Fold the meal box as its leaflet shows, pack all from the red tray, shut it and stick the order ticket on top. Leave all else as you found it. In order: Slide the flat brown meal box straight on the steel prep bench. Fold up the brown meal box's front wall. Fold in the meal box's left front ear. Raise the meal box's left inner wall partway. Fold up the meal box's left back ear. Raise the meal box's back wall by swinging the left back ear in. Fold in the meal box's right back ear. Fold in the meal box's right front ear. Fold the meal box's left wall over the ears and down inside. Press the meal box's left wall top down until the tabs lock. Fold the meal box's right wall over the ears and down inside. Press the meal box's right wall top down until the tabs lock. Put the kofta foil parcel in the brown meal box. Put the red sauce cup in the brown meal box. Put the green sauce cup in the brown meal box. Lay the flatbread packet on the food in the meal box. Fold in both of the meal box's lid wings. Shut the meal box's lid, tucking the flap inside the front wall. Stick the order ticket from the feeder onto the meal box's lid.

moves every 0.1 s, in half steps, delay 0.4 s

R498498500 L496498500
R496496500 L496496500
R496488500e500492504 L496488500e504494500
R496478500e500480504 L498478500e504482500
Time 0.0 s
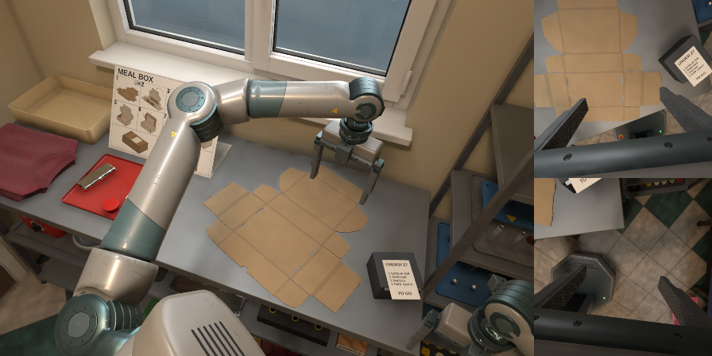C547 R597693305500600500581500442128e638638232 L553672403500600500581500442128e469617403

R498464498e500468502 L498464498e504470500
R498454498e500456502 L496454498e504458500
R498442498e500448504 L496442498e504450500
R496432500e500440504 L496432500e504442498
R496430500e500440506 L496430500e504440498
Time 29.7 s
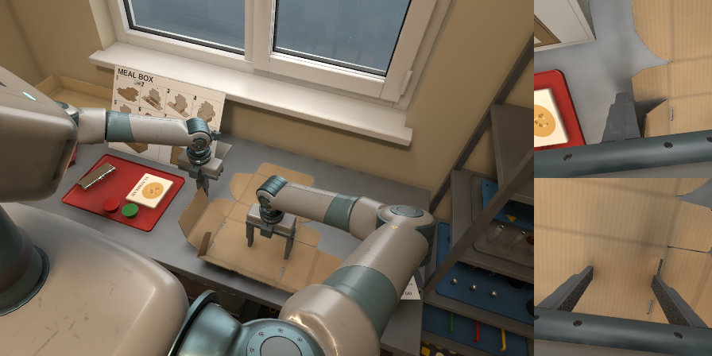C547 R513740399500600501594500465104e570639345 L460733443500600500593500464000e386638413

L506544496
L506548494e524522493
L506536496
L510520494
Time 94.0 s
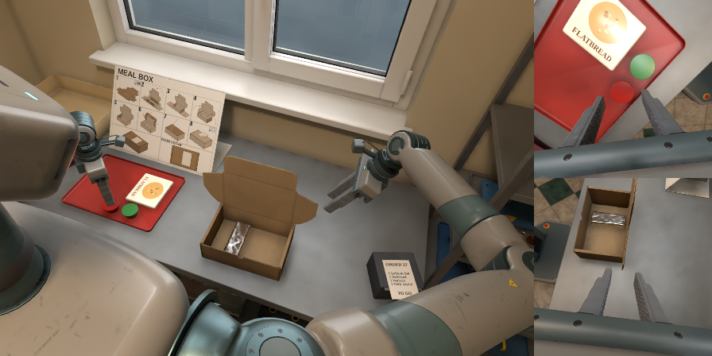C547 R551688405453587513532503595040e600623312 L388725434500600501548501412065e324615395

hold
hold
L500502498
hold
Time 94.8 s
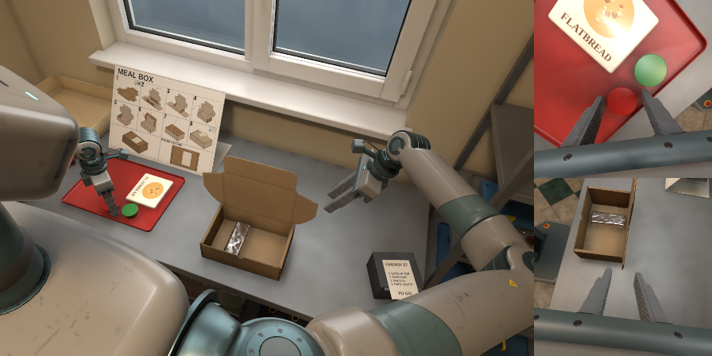C547 R551688405453587513532503595040e600623312 L387737434500600500552500415065e328622397

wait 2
L500498498500500500497
hold
L500498498500500500497
hold
L498498498500500500497
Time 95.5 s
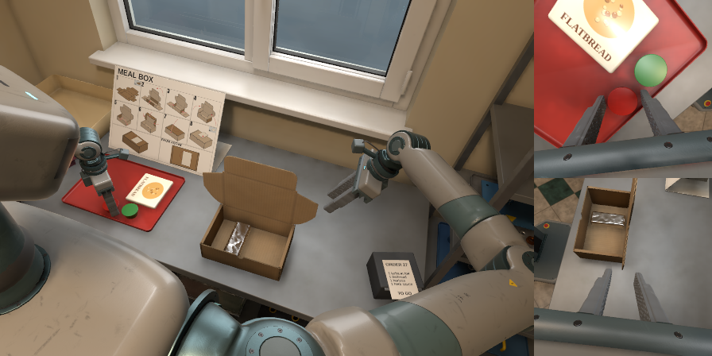C547 R551688405453587513532503595040e600623312 L387737434500600500552500415062e328622397

hold
L498498498500500500497
L500498498
L500498498502500500497
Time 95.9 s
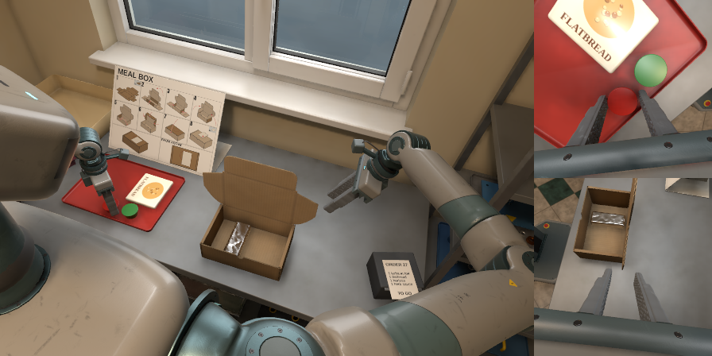C547 R551688405453587513532503595040e600623312 L388738434500600499552500415056e328622397

hold
L502490496500500500497
L514450493500496500497
L535406488500492500497e494460506
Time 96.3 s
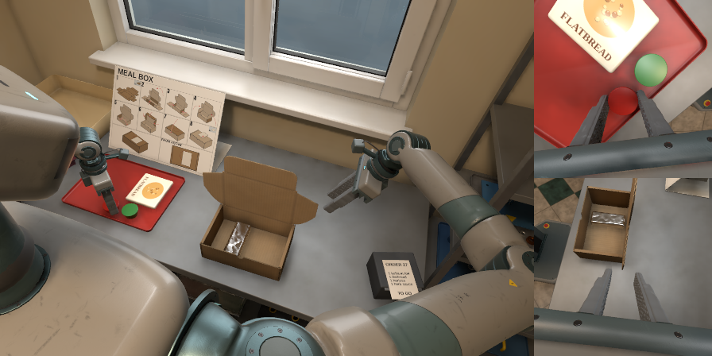C547 R551688405453587513532503595040e600623312 L387738434500600499552499415050e328622397

L571386477500482500497e509456518
L608392465500474500497
L638418452500464500497
L656444447500458500497
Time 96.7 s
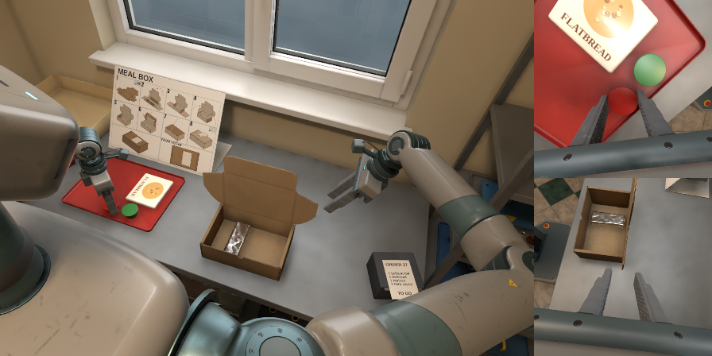C547 R551688405453587513532503595040e600623312 L388736434500600500553500415050e327621397

L667464445500454500497e615520565
L673478442498452500497e631524566
L675484442498452500497
L675486440500452500497
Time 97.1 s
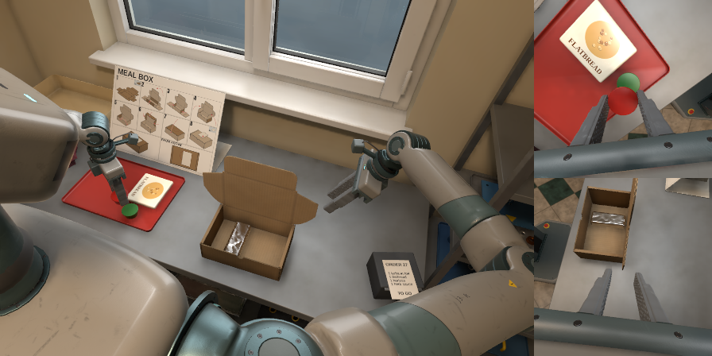C547 R551688405453587513532503595040e600623312 L402719430500600500563500422050e331616400

L677490442500458498497
L679492446500464498497e667534535
L680494452500474498497e675530526
L680496454500482498497e679524516
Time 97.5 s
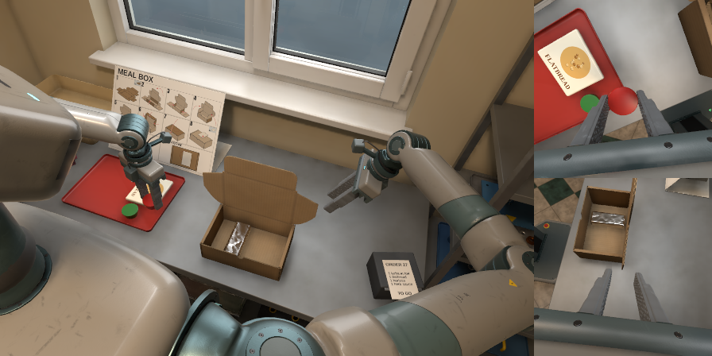C547 R551688405453587513532503595040e600623312 L429715421500600500581500441050e350619410

L680496456500488498497
L680498458500490498497
L680500460500490498497
L676502464500490498497e676518468
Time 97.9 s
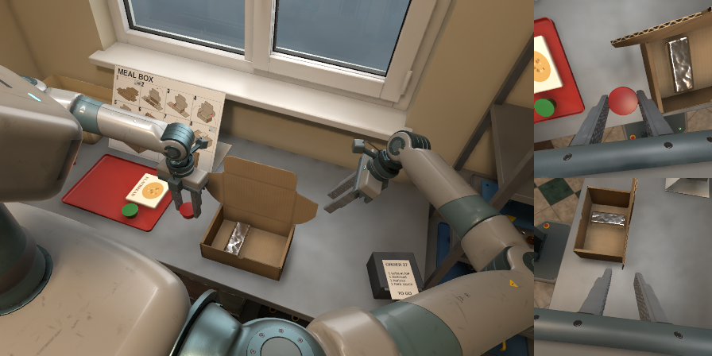C547 R551688405453587513532503595040e600623312 L457714413500600500591500459050e375625417

L649508473500492498497
L617512483502496498497
L570510493502498498497
L534506497502500498497
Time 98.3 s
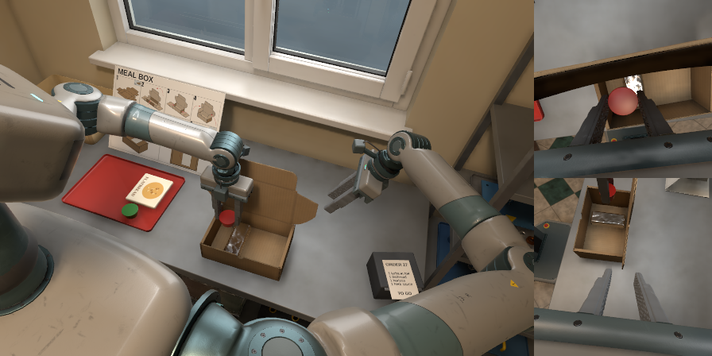C547 R551688405453587513532503595040e600623312 L486714407500600500594500465050e404628416

L510500500500500498497
L500500500500500498497
L498498500500500498497
L498498498502500498497
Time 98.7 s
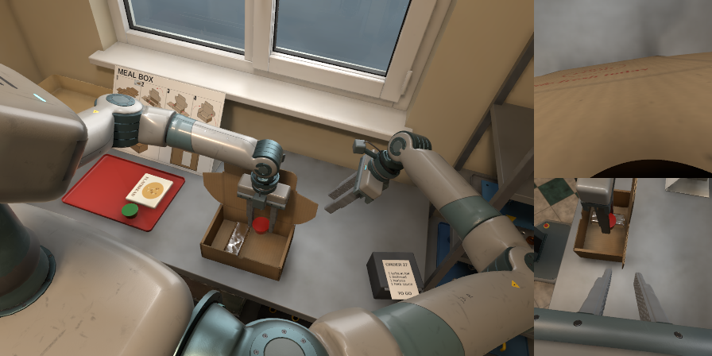C547 R551689405453587513532503595040e600623312 L508716403499600499595500469050e424631411

L498498498502500500497
L498498498500500500497
hold
L498498500500500500497
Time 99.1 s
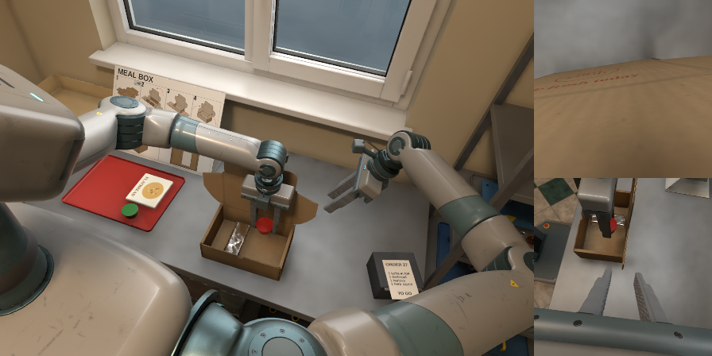C547 R551688405453587513532503595040e600623312 L509716403500600500595500469050e426631411

L498506500500500500497
L496546500500500500497
L496588498500500500497
L494608498e513558473
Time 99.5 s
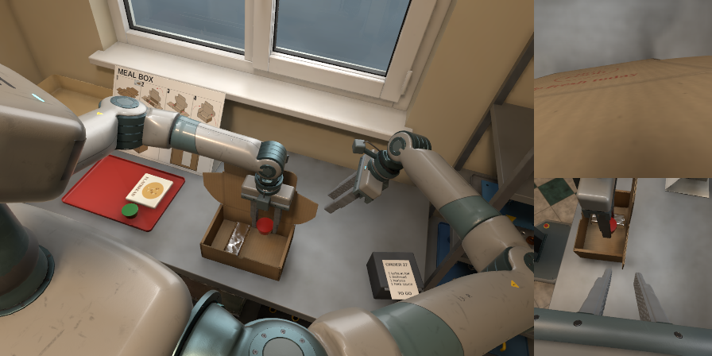C547 R551688405453587513532503595040e600623312 L509716403500600500595500469050e426631410

L494600498
L496574500
L496548498
L498524498
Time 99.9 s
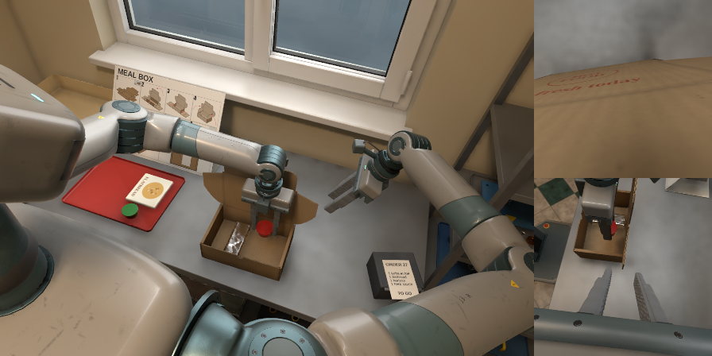C547 R551688405453587513532503595040e600623312 L509722403500600500595500469050e426635409

L498510498
hold
hold
hold
